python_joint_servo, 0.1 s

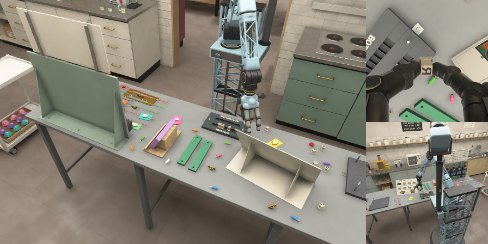R joints -20 37 11 113 -11 27 -4, 602 312 142, 6 6 -100, 73 68 9, 12, tips 0 -20 176, 30 94 176, 0 15 178, -30 103 174. Torso joints 633. Base. Camera 1829 562 1192, -66 -36 -66, -47 88 -1
arm.servo_j([-0.356, 0.638, 0.193, 1.974, -0.196, 0.463, -0.072])
arm.gripper.move(0.012)
arm.move_thumb(0.000, -0.020, 0.176)
arm.move_index(0.030, 0.094, 0.176)
arm.move_middle(0.000, 0.015, 0.178)
arm.move_ring(-0.030, 0.103, 0.174)
torso.move(0.633)
base.move(0.000, 0.000, 0.000)

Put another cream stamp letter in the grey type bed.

arm.servo_j([-0.439, 0.629, 0.054, 2.022, -0.108, 0.407, 0.203])
arm.gripper.move(0.000)
arm.move_thumb(0.000, -0.012, 0.173)
arm.move_middle(0.000, 0.003, 0.173)
arm.move_ring(-0.030, 0.108, 0.170)
